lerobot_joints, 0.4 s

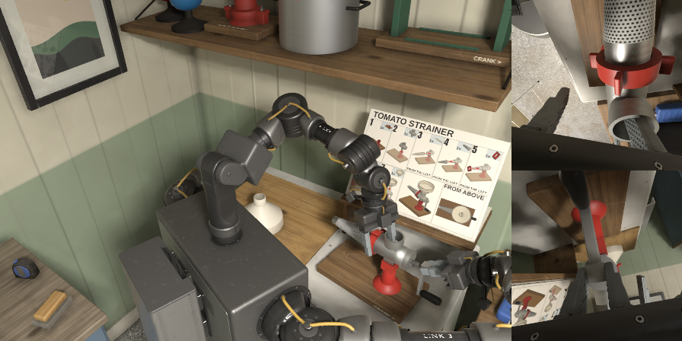R joints 98 45 -110 90 -31 49 -122, 548 -167 177, -17 83 -54, -98 -19 2, 22. L joints 113 5 -102 96 -59 21 89, 484 -51 205, -2 -29 -96, 99 -15 2, 70. Torso joints 731. Base. Camera -235 -622 1076, 42 71 -56, 84 -54 -6
{"right_j1.pos": 98.1, "right_j2.pos": 45.0, "right_j3.pos": -110.0, "right_j4.pos": 90.2, "right_j5.pos": -30.8, "right_j6.pos": 49.1, "right_j7.pos": -122.0, "right_grip.pos": 20, "left_j1.pos": 112.6, "left_j2.pos": 4.9, "left_j3.pos": -101.8, "left_j4.pos": 96.3, "left_j5.pos": -59.4, "left_j6.pos": 21.4, "left_j7.pos": 89.5, "left_grip.pos": 64, "t1.pos": 731.0, "forward.pos": 0.0, "left.pos": 0.0, "turn_left.pos": 0.0}

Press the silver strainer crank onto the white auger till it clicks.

{"right_j1.pos": 98.0, "right_j2.pos": 44.7, "right_j3.pos": -110.2, "right_j4.pos": 89.3, "right_j5.pos": -30.8, "right_j6.pos": 49.7, "right_j7.pos": -122.2, "right_grip.pos": 0, "left_j1.pos": 111.3, "left_j2.pos": 3.6, "left_j3.pos": -102.6, "left_j4.pos": 94.5, "left_j5.pos": -59.0, "left_j6.pos": 21.3, "left_j7.pos": 88.7, "left_grip.pos": 64, "t1.pos": 729.9, "forward.pos": -0.1, "left.pos": 0.0, "turn_left.pos": 0.0}
